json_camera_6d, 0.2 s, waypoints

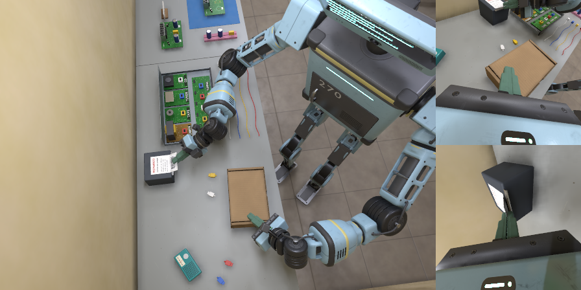R -167 62 1218, -76 59 29, 53 30 79, 0. L 117 251 1063, -54 -31 79, 73 -63 25, 0. Base. Camera 1222, -4 -41 -91
{"right": {"position": [-0.167, 0.062, 1.218], "rotation": [-0.383, -0.752, 0.537, 0.531, 0.296, 0.794], "gripper": 0.000}, "left": {"position": [0.117, 0.251, 1.063], "rotation": [-0.419, -0.713, -0.563, 0.734, -0.631, 0.253], "gripper": 0.000}, "base": [0.000, 0.000, 0.000]}

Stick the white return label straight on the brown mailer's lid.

{"right": {"position": [-0.163, 0.057, 1.208], "rotation": [-0.395, -0.749, 0.531, 0.509, 0.303, 0.806], "gripper": 0.000}, "left": {"position": [0.117, 0.251, 1.063], "rotation": [-0.419, -0.713, -0.563, 0.734, -0.631, 0.253], "gripper": 0.000}, "base": [0.000, 0.000, 0.000]}
